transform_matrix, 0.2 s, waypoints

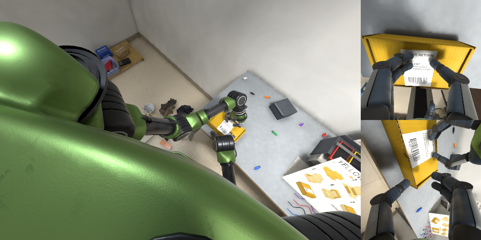R 380 -128 938, 67 -29 -68, 62 -28 73, 43, tips 0 -31 146, 12 29 147, -12 29 147. L 510 -116 903, 1 1 -100, -28 -96 -1, 33, tips 0 27 146, 12 -23 146, -12 -23 147. Base. Head 30 69. Camera 81 28 1714, 31 18 -93, 50 -86 0
right matrix: 0.400 0.622 0.673 0.380 0.917 -0.278 -0.288 -0.128 0.007 0.732 -0.681 0.938; gripper: 0.043; thumb: 0.000 -0.031 0.146; index: 0.012 0.029 0.147; middle: -0.012 0.029 0.147
left matrix: 0.959 -0.284 0.007 0.510 -0.284 -0.959 0.008 -0.116 0.005 -0.010 -1.000 0.903; gripper: 0.033; thumb: 0.000 0.027 0.146; index: 0.012 -0.023 0.146; middle: -0.012 -0.023 0.147
base: 0.000 0.000 0.000
head: 0.527 1.199

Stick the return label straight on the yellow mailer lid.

right matrix: 0.495 0.619 0.610 0.379 0.869 -0.355 -0.344 -0.185 0.004 0.700 -0.714 0.954; gripper: 0.059; thumb: 0.000 -0.039 0.146; index: 0.012 0.038 0.147; middle: -0.012 0.038 0.147
left matrix: 0.959 -0.284 0.007 0.488 -0.284 -0.959 0.016 -0.111 0.003 -0.017 -1.000 0.916; gripper: 0.035; thumb: 0.000 0.027 0.147
base: 0.000 0.000 0.001
head: 0.525 1.198
